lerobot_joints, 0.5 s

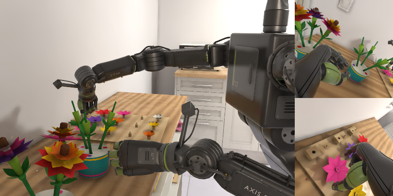R joints 84 27 -96 59 -124 96 -64, 616 -311 63, 0 0 -100, 13 -99 0, 55, tips 15 -1 125, 15 94 125, 6 44 74, -10 40 66, -22 39 60. L joints -4 45 -12 127 43 -28 69, 448 141 130, 30 -87 -40, -95 -25 -16, 11, tips 15 -34 124, 21 -60 125, 4 -60 125, -12 -60 122, -28 -62 109. Torso joints 465. Base. Camera 442 786 419, -7 -97 -23, -100 7 1
{"right_j1.pos": 83.9, "right_j2.pos": 26.9, "right_j3.pos": -95.7, "right_j4.pos": 58.7, "right_j5.pos": -123.9, "right_j6.pos": 96.1, "right_j7.pos": -64.5, "right_grip.pos": 58, "right_thumb_x.pos": 15.2, "right_thumb_y.pos": -1.4, "right_thumb_z.pos": 124.6, "right_index_x.pos": 15.3, "right_index_y.pos": 94.5, "right_index_z.pos": 125.2, "right_middle_x.pos": 6.2, "right_middle_y.pos": 43.6, "right_middle_z.pos": 74.0, "right_ring_x.pos": -9.8, "right_ring_y.pos": 40.1, "right_ring_z.pos": 65.9, "right_little_x.pos": -21.6, "right_little_y.pos": 39.1, "right_little_z.pos": 59.6, "left_j1.pos": -3.7, "left_j2.pos": 44.8, "left_j3.pos": -11.9, "left_j4.pos": 127.4, "left_j5.pos": 43.1, "left_j6.pos": -27.9, "left_j7.pos": 68.9, "left_grip.pos": 12, "left_thumb_x.pos": 14.7, "left_thumb_y.pos": -33.6, "left_thumb_z.pos": 124.3, "left_index_x.pos": 21.0, "left_index_y.pos": -59.5, "left_index_z.pos": 125.4, "left_middle_x.pos": 4.1, "left_middle_y.pos": -59.8, "left_middle_z.pos": 124.9, "left_ring_x.pos": -12.5, "left_ring_y.pos": -60.1, "left_ring_z.pos": 121.8, "left_little_x.pos": -27.8, "left_little_y.pos": -62.1, "left_little_z.pos": 109.3, "t1.pos": 465.5, "forward.pos": 0.0, "left.pos": 0.0, "turn_left.pos": 0.0}

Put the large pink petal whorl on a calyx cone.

{"right_j1.pos": 80.4, "right_j2.pos": 25.8, "right_j3.pos": -96.7, "right_j4.pos": 56.4, "right_j5.pos": -124.8, "right_j6.pos": 92.9, "right_j7.pos": -62.7, "right_grip.pos": 58, "right_thumb_x.pos": 15.3, "right_thumb_y.pos": -1.6, "right_thumb_z.pos": 124.5, "right_index_x.pos": 15.4, "right_index_y.pos": 94.4, "right_index_z.pos": 125.2, "right_middle_x.pos": 6.2, "right_middle_y.pos": 43.8, "right_middle_z.pos": 73.9, "right_ring_x.pos": -9.9, "right_ring_y.pos": 40.2, "right_ring_z.pos": 65.7, "right_little_x.pos": -21.4, "right_little_y.pos": 39.1, "right_little_z.pos": 59.6, "left_j1.pos": -3.8, "left_j2.pos": 44.8, "left_j3.pos": -11.9, "left_j4.pos": 127.4, "left_j5.pos": 43.1, "left_j6.pos": -27.9, "left_j7.pos": 68.9, "left_grip.pos": 11, "left_thumb_x.pos": 14.7, "left_thumb_y.pos": -33.7, "left_thumb_z.pos": 124.3, "left_index_x.pos": 21.0, "left_index_y.pos": -59.2, "left_index_z.pos": 125.7, "left_middle_x.pos": 4.1, "left_middle_y.pos": -59.9, "left_middle_z.pos": 124.9, "left_ring_x.pos": -12.5, "left_ring_y.pos": -60.1, "left_ring_z.pos": 121.8, "left_little_x.pos": -27.8, "left_little_y.pos": -62.1, "left_little_z.pos": 109.3, "t1.pos": 465.5, "forward.pos": -0.1, "left.pos": -0.1, "turn_left.pos": 0.0}
